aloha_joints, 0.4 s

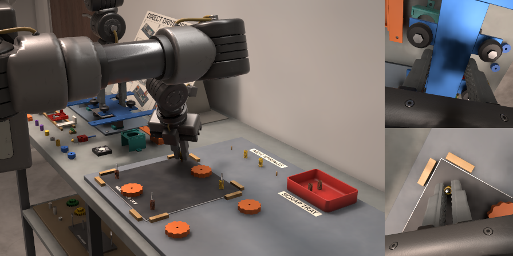R joints 91 0 -106 96 -56 -19 134, 511 87 899, 29 33 -90, 75 -66 0, 9. L joints 118 40 -124 134 -65 5 96, 402 277 975, 0 0 -100, -99 -13 0, 44. Torso joints 741. Camera 15 -1104 1456, 38 86 -36, 91 -41 -1
[2.062, 0.706, -2.161, 2.332, -1.133, 0.094, 1.669, 0.40, 1.594, -0.001, -1.854, 1.684, -0.970, -0.336, 2.344, 0.08, 0.741]

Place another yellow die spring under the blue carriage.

[2.064, 0.706, -2.161, 2.333, -1.133, 0.096, 1.670, 0.31, 1.583, -0.001, -1.860, 1.678, -0.963, -0.344, 2.336, 0.05, 0.741]
